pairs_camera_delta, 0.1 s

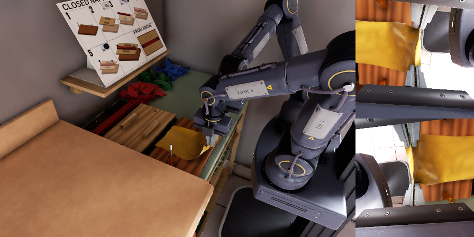R 162 24 878, -8 86 50, -88 -30 36, 2. L 113 79 806, 6 70 71, 89 29 -36, 3. Base. Camera 680, 1 -79 -61

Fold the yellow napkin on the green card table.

R: position x=+7 y=+1 z=-2 grip=+1 | L: position x=+7 y=+2 z=-2 grip=-1 | base forward=+0 left=+0 turn_left=+0.0
